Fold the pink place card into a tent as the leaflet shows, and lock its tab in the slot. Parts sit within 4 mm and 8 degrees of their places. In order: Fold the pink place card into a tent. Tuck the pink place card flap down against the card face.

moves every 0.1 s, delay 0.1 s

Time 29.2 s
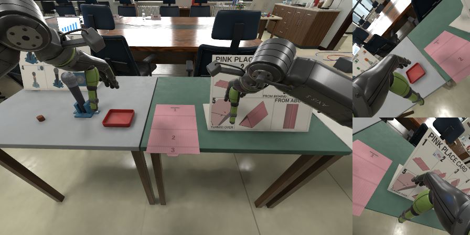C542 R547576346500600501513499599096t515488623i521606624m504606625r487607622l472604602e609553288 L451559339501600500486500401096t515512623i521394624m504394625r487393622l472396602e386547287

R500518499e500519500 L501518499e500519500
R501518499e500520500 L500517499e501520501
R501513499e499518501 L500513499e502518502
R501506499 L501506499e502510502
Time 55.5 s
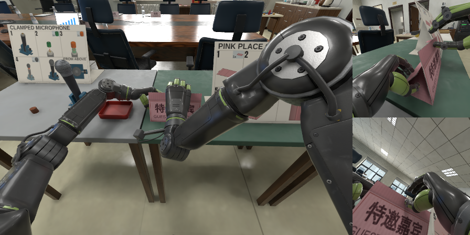C542 R499570363503533594501406533022t515529624i521566625m504566625r488567622l472569609e544520295 L486598374565571472432536436033t520476624i521428626m504428625r488434622l472432609e413585304

hold
hold
R501505500
R501514500499500500500 L501504498500499500500
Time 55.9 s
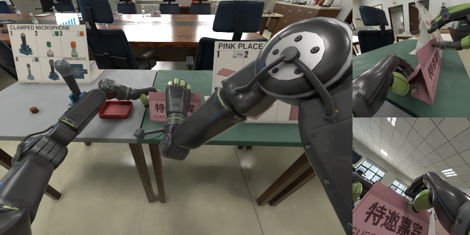C542 R499571363503533594501406533022t515529624i521566625m504566625r488567622l472569609e544521296 L486598374565571472432536436033t520476624i521428626m504428625r488434622l472432609e413585304

R501517501497500500500t500498500
R501513501495500500500 L501504499500499500500
R501507502492500501500t500498501e510502503
R501502503488500501500t500498501e520497502 L501504499501499501500
